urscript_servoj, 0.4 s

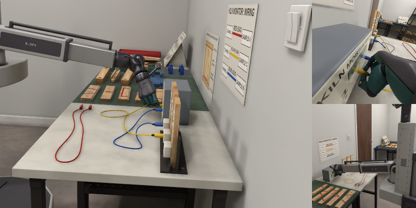R joints -13 82 183 -44 -64 117, 816 60 42, 48 8 -88, 17 -99 1, 0, tips 16 36 105, 19 57 103, 7 33 70, -8 29 64, -17 31 57. Torso joints 604. Base. Camera 1018 -1349 467, -15 95 -28, 98 17 6
servoj([-0.2322, 1.4278, 0.183, -0.7763, -1.1107, 2.0471])
rq_move(255)
set_thumb([0.016, 0.036, 0.105])
set_index([0.019, 0.057, 0.103])
set_middle([0.007, 0.033, 0.070])
set_ring([-0.008, 0.029, 0.064])
set_little([-0.017, 0.031, 0.057])
set_torso([0.604])
set_base([0.000, 0.000, 0.0000])

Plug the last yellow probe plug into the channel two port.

servoj([-0.2329, 1.4258, 0.181, -0.7769, -1.1108, 2.0499])
set_thumb([0.017, 0.033, 0.105])
set_index([0.019, 0.059, 0.104])
set_ring([-0.007, 0.029, 0.064])
set_base([0.000, 0.000, 0.0001])
